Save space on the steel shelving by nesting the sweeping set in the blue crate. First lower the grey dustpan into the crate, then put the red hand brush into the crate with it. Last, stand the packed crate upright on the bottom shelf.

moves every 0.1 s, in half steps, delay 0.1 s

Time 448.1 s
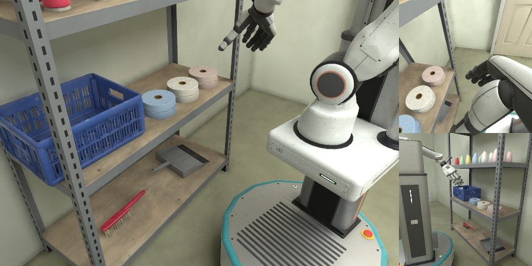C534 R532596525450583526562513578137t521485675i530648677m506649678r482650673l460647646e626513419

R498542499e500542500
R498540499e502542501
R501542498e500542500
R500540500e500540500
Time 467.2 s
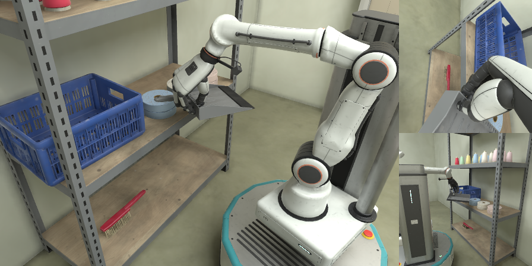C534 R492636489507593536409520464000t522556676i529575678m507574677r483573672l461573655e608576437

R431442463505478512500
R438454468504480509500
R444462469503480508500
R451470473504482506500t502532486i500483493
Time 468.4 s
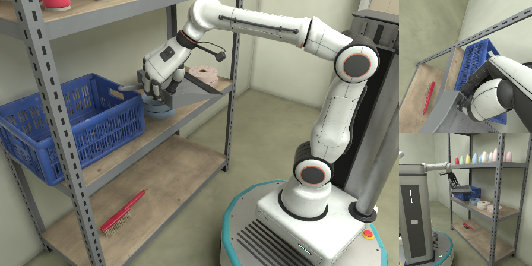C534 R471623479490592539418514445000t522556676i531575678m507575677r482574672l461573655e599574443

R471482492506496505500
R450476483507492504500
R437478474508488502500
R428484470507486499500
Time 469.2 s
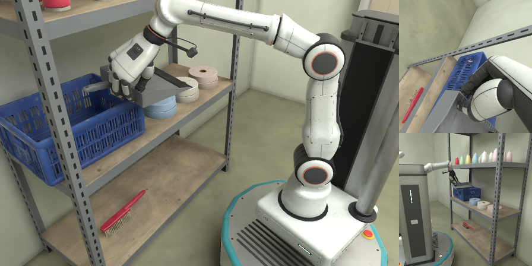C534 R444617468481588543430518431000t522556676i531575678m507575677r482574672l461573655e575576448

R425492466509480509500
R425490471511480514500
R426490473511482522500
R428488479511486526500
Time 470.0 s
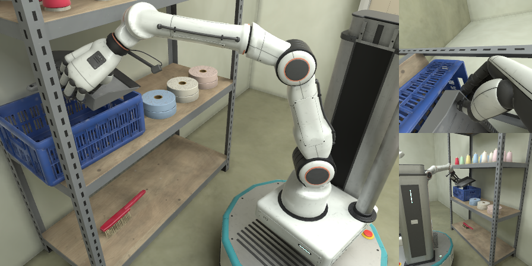C534 R409613459447571547440508420000t522556676i531575678m507574677r483573672l461573655e562579448

R443514523488512528500
R446534526485518521500
R453552521484518510500
R465564511486514497500i498484493r500497499
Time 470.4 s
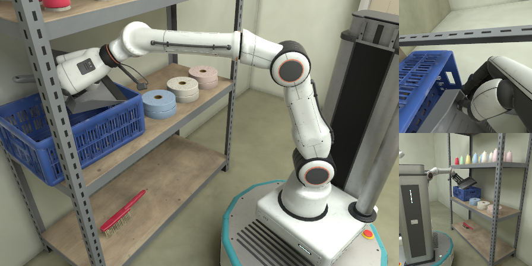C534 R397620463444569545431491428000t522556676i531575678m507574677r483573672l461573655e557581449

R478574504487508486500
R490568502489504478500
R500560504491500473500
R504550506493496470500
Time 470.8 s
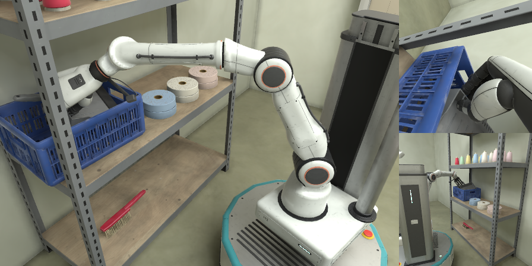C534 R394636464457581540428496431000t522556676i530575678m507574677r482572672l461573655e546587451

R501542507492496471500
R499532506491498473500
R496524507495498475500
R496522507496498478500
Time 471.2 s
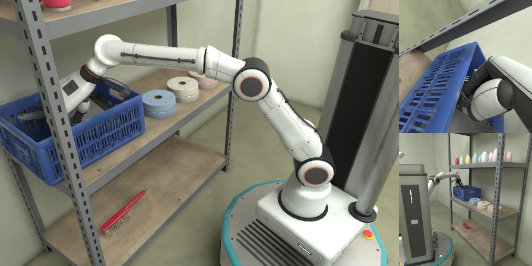C534 R395645465474591534430507429000t522556676i530575678m507574677r482572672l461573655e533597454

R498526508496498478500
R501538507491498482500
R500552504483498489500
R501556503480500494500
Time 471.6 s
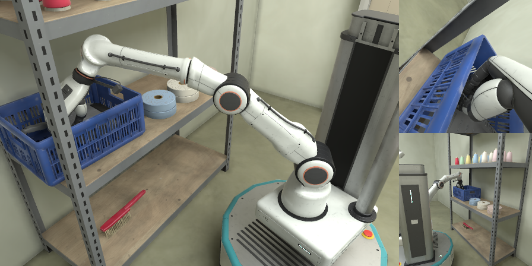C534 R395654465486596526433509427000t522556676i530575678m507574677r482572672l461573655e523609458

R503550504481502497500
R502536501485502499500m499493496r501496499
R501528503487502500500
R502520501491502500500
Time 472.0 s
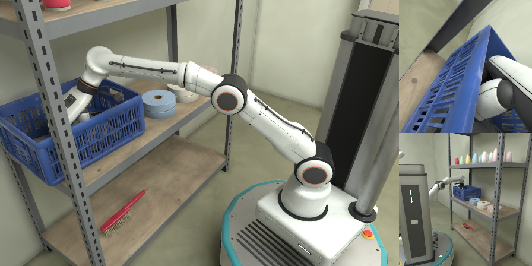C534 R395663465487598514432502426000t521556676i530575678m505574676r482574673l461573655e522610461

Rt502531486m501494498r501494497
hold
hold
R503498499496502498500t501524490i499488495m500496498r501496498
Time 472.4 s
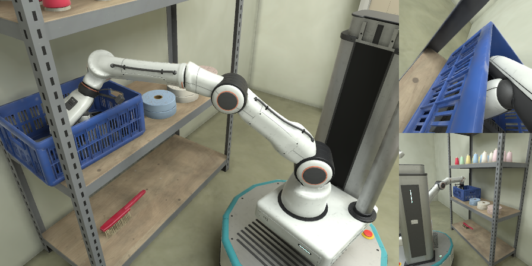C534 R395665466487598513432501426000t521556676i530575678m506574676r482573672l461573655e523609461

Rt500508497i500496498m500498499r500499500
Rt500499500i500501500m500501500r500501500l500501500
Rt500499500i500502500r500501500l500502500
Rt500499500i500502500m500502500r500502500l500503500
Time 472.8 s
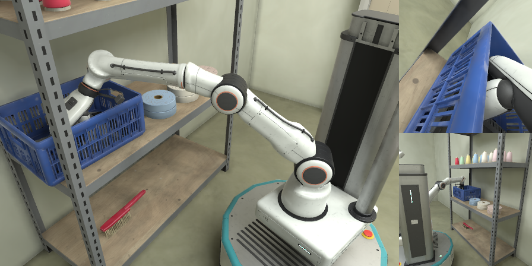C534 R395665465487598512432500427001t521553676i530576678m505576677r482575672l461574655e522610461

Rt500499500i500502500m500503500r500502500l500503500
Rt500495500i500507500m500506500r500507500l500507500
Rt500489500i500512500m500512501r500515500l500512500
Rt500485500i500516500m500516501r500512499l500515500
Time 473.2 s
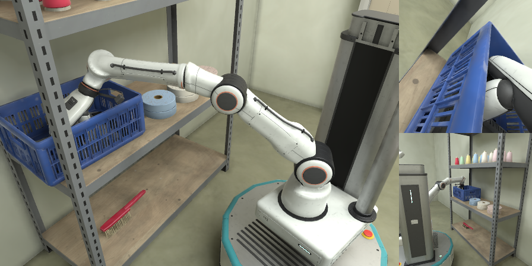C534 R395665465488599512432500427014t521548676i531583678m505583677r482583672l461582655e522610461

Rt500487500i499514500m500514501r500515500l500518500
Rl500511500
Rl500508500
Rm500501500l500503500
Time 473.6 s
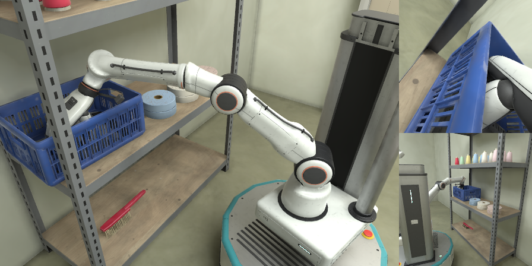C534 R395665465488599512432500427040t521536676i530597678m505596678r482597672l461599655e522610461

hold
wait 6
R503496499
R503484499
R503470499
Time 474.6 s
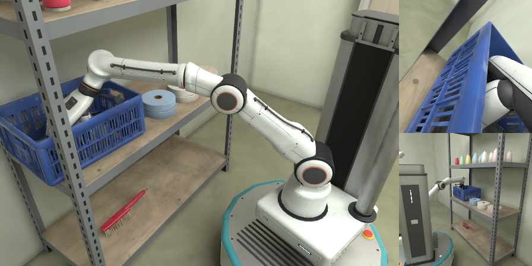C534 R395664465488599512432500427041t521535676i530597678m505597678r482598672l461601655e522610461

R502456501
R502450501
R503450499
R503456499
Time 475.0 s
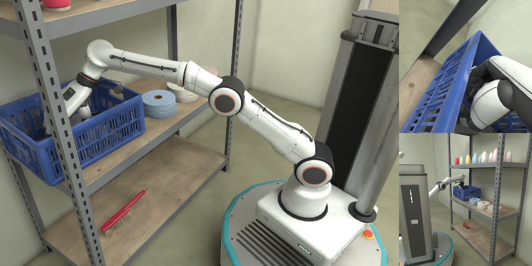C534 R395654465487598512432500427041t521535676i530597678m505597678r482598672l461601655e520613462

R503474499
hold
hold
hold
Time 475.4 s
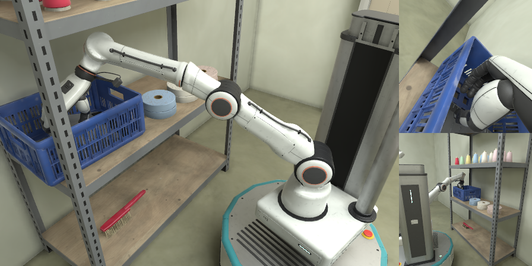C534 R395651465487599512432500427041t521535676i530597678m505597678r482598672l461601655e519615462

hold
hold
R504496500
hold
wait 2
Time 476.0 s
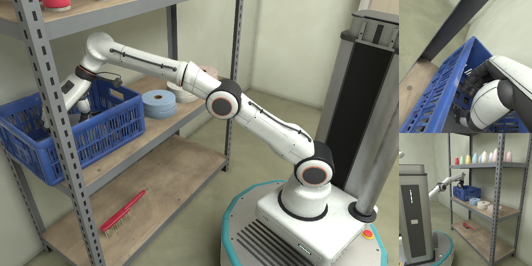C534 R395651465488599512432500427041t521535676i530597678m505597678r482598672l461601655e519615462

R501490498500498504500t501497500i500504500m500504500r500504500l500504500
R499484497501496512500t501491500i500509500m500510500r500510500l500509500
R501478498502496519500t500486500i500514500m500514500r500514500l500513500
R504476500502496521500t500487500i500513500m500513500r500513500l500513500
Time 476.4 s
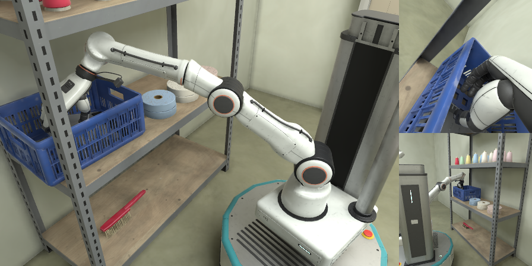C534 R395649465482598512433497426053t522530676i530604678m505604678r482605673l461607655e524608461

R506472501502496526500
R508468502505498530500
R511466501507498530500
R514462498510498530500
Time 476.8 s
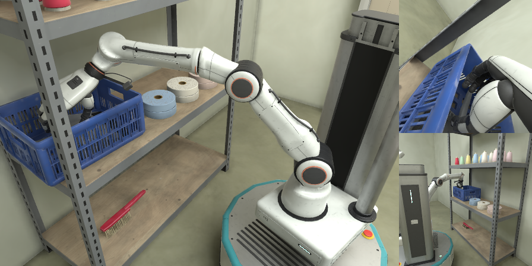C534 R395643465463592514436486424074t521519676i530614678m505614678r482615673l461618655e538594459

R517462497512498529500
R522460496515498528500
R530460495518500527500
R537456494520502526500
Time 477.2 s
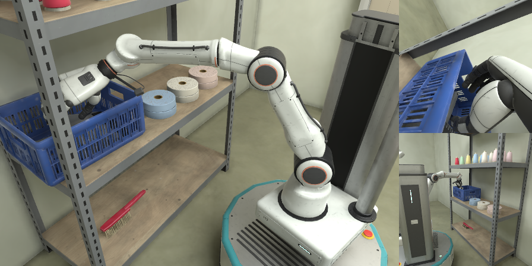C534 R397634465444580522441480422074t521519676i530614678m505614678r482615673l461618655e553584455

R547456488524504523500
R557458482528506524500
R568462472532504521500
R577474463532502516500
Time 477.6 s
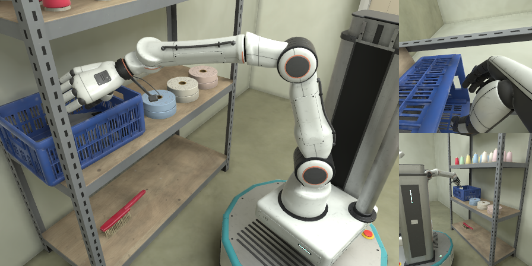C534 R407625463431562538442484420074t521519676i530614678m505614678r482615673l461618655e573576448

R582502454531500509500
R580532449528498503500
R568560451521496495500
R552580459513496488500
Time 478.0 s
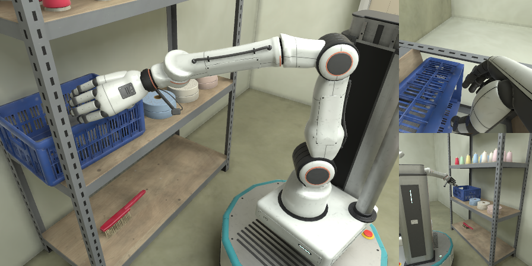C534 R424626454427548549443498418074t521519676i530614678m505614678r482615673l461618655e591574445

R541596469510496485500
R534602473510496485500
R528602476510494485500
R527604478511494483500
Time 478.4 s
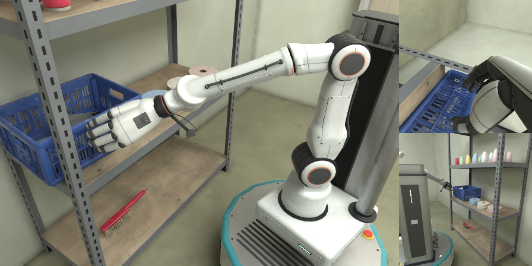C534 R433646447430550552446510417074t521519676i530614678m505614678r482615673l461618655e591574445

R523602481513494484500
R520600483514492485500
R513574488510494489500
R507544495505498494500
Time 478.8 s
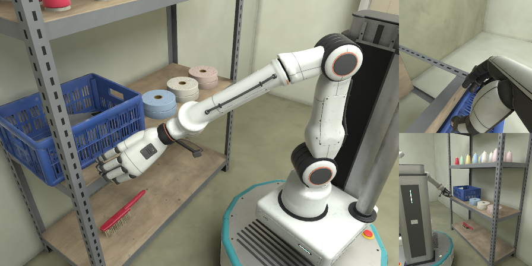C534 R438668443433552553452524416074t521519676i530614678m505614678r482615673l461618655e585574444

R505532498503498495500
R504530497503498495500
R504532497505498496500
R504532497505498496500
